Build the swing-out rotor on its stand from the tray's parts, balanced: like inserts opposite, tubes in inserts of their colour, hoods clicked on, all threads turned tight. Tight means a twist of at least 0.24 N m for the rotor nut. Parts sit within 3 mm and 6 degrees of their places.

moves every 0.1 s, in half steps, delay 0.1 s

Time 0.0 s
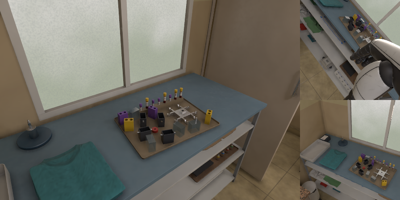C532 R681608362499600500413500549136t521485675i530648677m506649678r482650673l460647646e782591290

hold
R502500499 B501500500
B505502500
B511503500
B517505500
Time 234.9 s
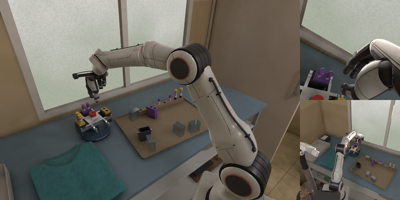C532 R434634472496600507452492587024t521544676i534589678m509590678r486557594l470555584e534550376

R601498546
R600500544498498499500
R600502544
R597502544
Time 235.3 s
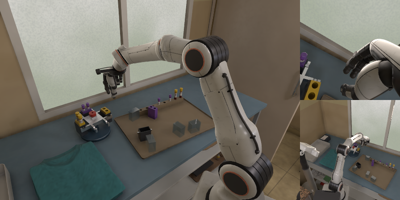C532 R458633483496600506451493587026t521543676i534590678m509590678r486557594l470555584e546545377

R597502544
R599502545
R598502543
R600502544
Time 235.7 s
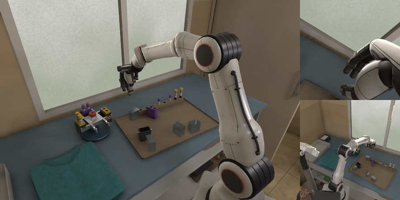C532 R478634493496600506450493587026t521543676i534590678m509590678r486557594l470555584e554543379

R597500544
R597502544
R597502544
R596502543
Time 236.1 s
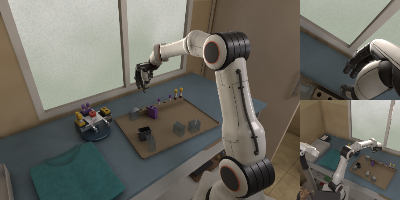C532 R497635502496600506450493587026t521543676i534590678m509590678r486557594l470555584e559543381

R598502543
R600502544
R598502543
R597502544
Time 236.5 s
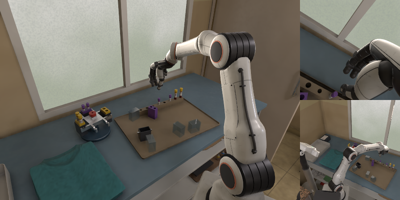C532 R521636514496600506450493587026t521543676i534590678m509590678r486557594l470555584e566545387

R597504544498500499500
R597504544
R597504542
R593508539
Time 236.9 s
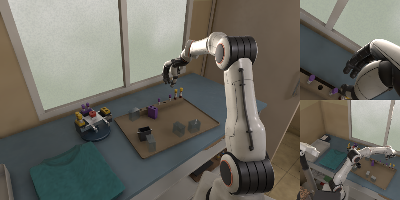C532 R539637522497600505450494586026t521543676i534590678m509590678r486557594l470555584e571549393

R583512538
R561516527
R535516515
R514510504
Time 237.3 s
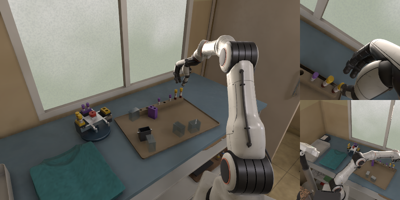C532 R557640531497600505450494586026t521543676i534590678m509590678r486557594l470555584e577555401

hold
hold
hold
hold
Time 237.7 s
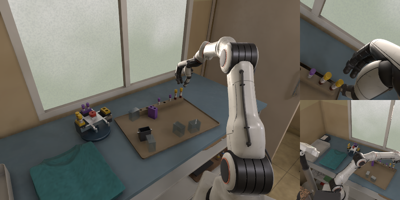C532 R558641532497600505450494587026t521543676i534590678m509590678r486557594l470555584e578556401

R499498497500498500500
R498498496
R498498496
hold
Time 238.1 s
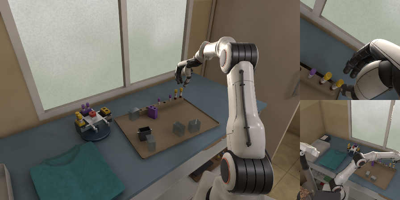C532 R558641531497600505449494586026t521543676i534590678m509590678r486557594l470555584e578556401

hold
hold
R499506497
R499518497
R499534497
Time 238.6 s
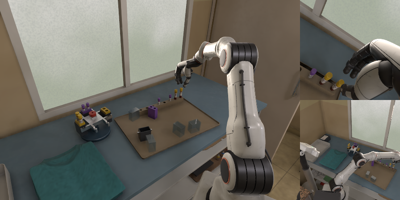C532 R558643531497600505450494586026t521543676i534590678m509590678r486557594l470555584e578556402

R499542497
R498536499
R499524497
R499510497
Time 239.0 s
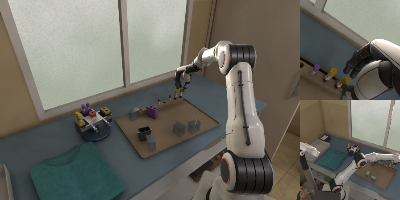C532 R558651532497600505449494586026t521543676i534590678m509590678r486557594l470555584e578558403

hold
R501498498
Rt500503500i500497500m500498500
Rt500505500i500495500m500496500
Ri500495500m500496500
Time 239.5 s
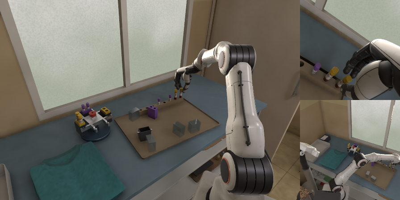C532 R558652531497600505449494586024t521544676i534589678m509589678r486557594l470555584e578558404

Rt500504500i500495500m500496500
Rt500503500i500495500m500496500
Rt500503500i500495500m500496500
R499498497t500504500i500494500m500496500
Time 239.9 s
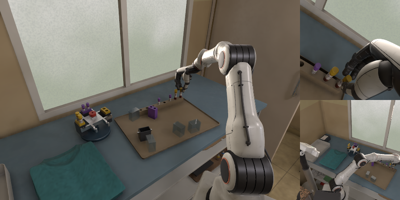C532 R558652531497600505449494586013t522549676i534583678m509584678r486557594l470555584e578558404

Rt500499500i499500499m500496500
Ri499500499m500496500
Rt500502499i499497499m501500500
Rt501509498i500494499m500500499r499500498l500501499
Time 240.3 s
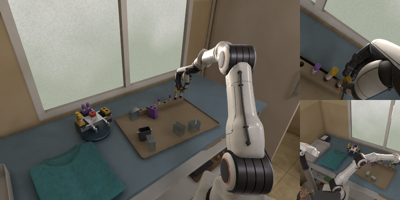C532 R558652531497600505450494586012t521547677i534582678m509580678r486557594l470555584e578558404

Rt501512497i499493499m500499499r500500496l501500496
Rm500497498r500500496l501501496
Rr500500496l501501496
Rt502509498r500500496l501501496
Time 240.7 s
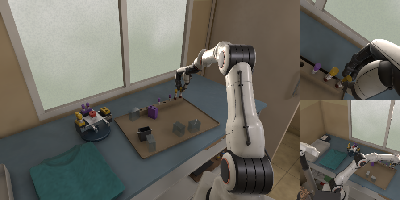C532 R558652531497600505450494586009t520550676i534580679m509581677r486557590l470556581e578558404

Rr500500496
Ri499494498r500501496l500501497
R501496498r500501496l500501497
R501482498
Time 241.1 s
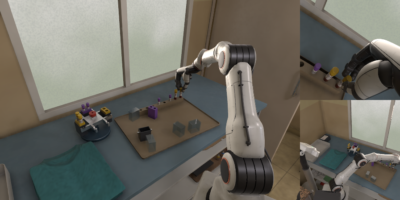C532 R558652531497600505449494586009t520550677i534580679m509581677r486557585l470557576e578558404

R499464497m499497499r499501496l500501497
R499432497
R499410497
R496394495t502510497i498493498r500502498l500501499
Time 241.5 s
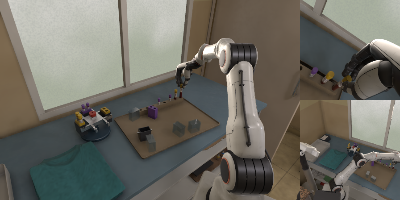C532 R558639531497600505450494586009t520550677i534580679m508581677r486558581l469558573e578555401

R486398489t503509498i498494498l500501499
R457412475t503510497i498493498m500497499
R428436460t503511496i498492497m500496498r499502499
R410462448t503513496
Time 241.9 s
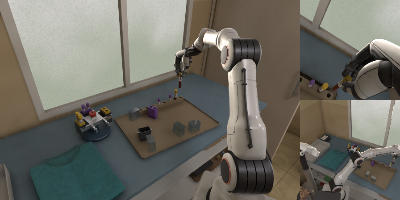C532 R549621527497600505450494586009t521550676i534581679m508580677r486560580l469559572e575549394

R406478446500502500500
R405488445
R405492445
R406496443
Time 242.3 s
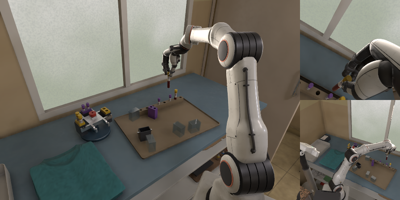C532 R531618517497600506451494587008t521550676i534580679m508580677r485561579l469560572e570544386

R406496443
R406496443
R403496444
R407498444
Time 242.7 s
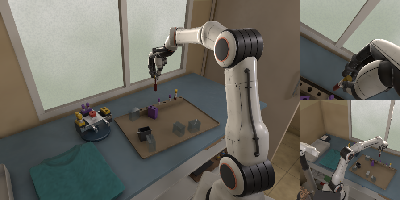C532 R510618505497600506451494587008t522551676i534580678m508581677r485561579l469560572e565541378

R407496444
R406496443
R406496446t500512496m500495498
R406498446
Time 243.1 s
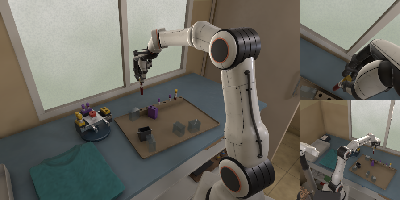C532 R490618493497600505451494587008t522551676i534580678m508581677r485561579l469560572e560539373

R407498444
R406498443
R406496443
R406498443
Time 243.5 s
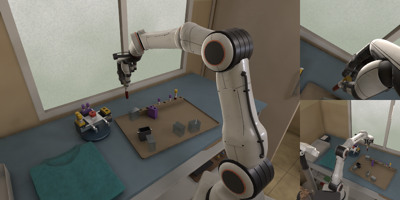C532 R469617481497600505451494587008t522551676i534580678m509581677r485561579l469560572e554539370

R409500446499502502500
R411504447
R416508450
R442514464
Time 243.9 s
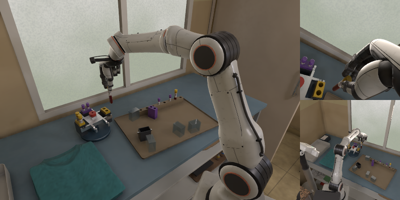C532 R449618470497600505452494587008t522551676i534580678m509581677r485561579l469560572e547541369

R468514480
R489508491t500511497
hold
R503498499
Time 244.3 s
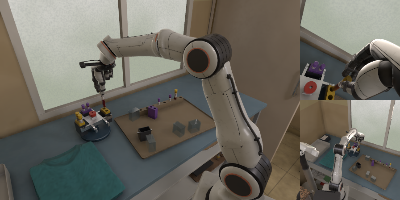C532 R442621466497600505452494587008t522551676i534580678m509581677r485561579l469560572e542543369

R503498499500500500500
hold
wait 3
R504498500
hold
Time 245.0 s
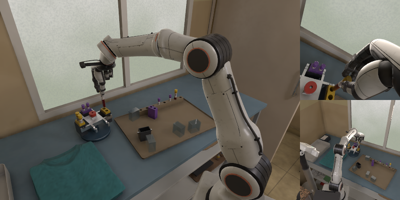C532 R442621466497600505452494587008t522551676i534580678m509581677r485561579l469560572e542543369

hold
R503498499
hold
Rt499511497i499493498
R502500501499500502500
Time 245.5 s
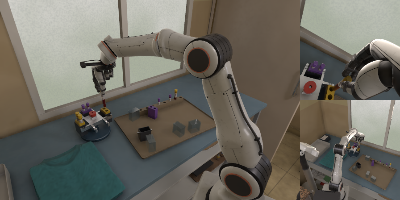C532 R443621466497600505452494587008t522551676i534580678m509581677r485561579l469560572e543543369

R501504503497500505500
R502506504497500505500
R504508500
R503508499
